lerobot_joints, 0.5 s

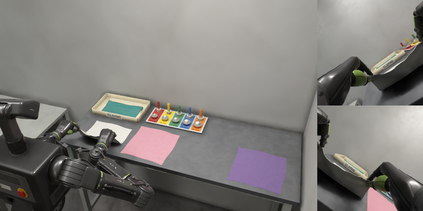R joints 32 43 -62 133 -28 -68 72, 480 -102 91, 72 11 -69, 68 11 72, 0, tips 14 44 125, 16 57 127, 6 45 63, -10 43 56, -22 42 51. L joints 39 44 -70 132 -29 -73 79, 481 104 91, 72 -9 -69, -68 7 -73, 0, tips 15 -44 125, 16 -58 127, 6 -45 63, -10 -43 56, -22 -42 51. Torso joints 390. Base. Camera -594 -854 1172, 76 32 -57, 36 -93 -5
{"right_j1.pos": 32.1, "right_j2.pos": 42.8, "right_j3.pos": -62.0, "right_j4.pos": 132.6, "right_j5.pos": -27.6, "right_j6.pos": -68.1, "right_j7.pos": 72.4, "right_grip.pos": 0, "right_thumb_x.pos": 14.1, "right_thumb_y.pos": 44.2, "right_thumb_z.pos": 125.2, "right_index_x.pos": 15.8, "right_index_y.pos": 56.7, "right_index_z.pos": 126.7, "right_middle_x.pos": 6.3, "right_middle_y.pos": 45.2, "right_middle_z.pos": 63.2, "right_ring_x.pos": -10.1, "right_ring_y.pos": 42.8, "right_ring_z.pos": 55.7, "right_little_x.pos": -21.8, "right_little_y.pos": 41.7, "right_little_z.pos": 50.8, "left_j1.pos": 38.7, "left_j2.pos": 44.1, "left_j3.pos": -69.9, "left_j4.pos": 132.3, "left_j5.pos": -28.8, "left_j6.pos": -73.2, "left_j7.pos": 78.7, "left_grip.pos": 0, "left_thumb_x.pos": 14.9, "left_thumb_y.pos": -44.0, "left_thumb_z.pos": 125.1, "left_index_x.pos": 15.8, "left_index_y.pos": -57.9, "left_index_z.pos": 126.7, "left_middle_x.pos": 6.4, "left_middle_y.pos": -44.7, "left_middle_z.pos": 63.4, "left_ring_x.pos": -10.4, "left_ring_y.pos": -43.3, "left_ring_z.pos": 55.7, "left_little_x.pos": -21.7, "left_little_y.pos": -41.8, "left_little_z.pos": 51.1, "t1.pos": 390.3, "forward.pos": 0.0, "left.pos": 0.0, "turn_left.pos": 0.0}

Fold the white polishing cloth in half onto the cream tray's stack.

{"right_j1.pos": 45.5, "right_j2.pos": 40.3, "right_j3.pos": -57.4, "right_j4.pos": 129.4, "right_j5.pos": -4.8, "right_j6.pos": -73.0, "right_j7.pos": 63.9, "right_grip.pos": 0, "right_thumb_x.pos": 16.2, "right_thumb_y.pos": 62.5, "right_thumb_z.pos": 118.6, "right_index_x.pos": 18.9, "right_index_y.pos": 38.0, "right_index_z.pos": 119.7, "right_middle_x.pos": 6.3, "right_middle_y.pos": 45.1, "right_middle_z.pos": 62.8, "right_ring_x.pos": -10.3, "right_ring_y.pos": 43.1, "right_ring_z.pos": 55.4, "right_little_x.pos": -21.4, "right_little_y.pos": 41.7, "right_little_z.pos": 50.8, "left_j1.pos": 50.5, "left_j2.pos": 41.7, "left_j3.pos": -63.3, "left_j4.pos": 129.2, "left_j5.pos": -5.2, "left_j6.pos": -75.3, "left_j7.pos": 69.5, "left_grip.pos": 0, "left_thumb_x.pos": 16.9, "left_thumb_y.pos": -62.5, "left_thumb_z.pos": 118.2, "left_index_x.pos": 19.0, "left_index_y.pos": -38.7, "left_index_z.pos": 119.7, "left_middle_x.pos": 6.3, "left_middle_y.pos": -44.6, "left_middle_z.pos": 63.2, "left_ring_x.pos": -10.6, "left_ring_y.pos": -43.7, "left_ring_z.pos": 55.4, "left_little_x.pos": -21.3, "left_little_y.pos": -41.8, "left_little_z.pos": 51.2, "t1.pos": 391.0, "forward.pos": -0.1, "left.pos": 0.0, "turn_left.pos": 0.0}
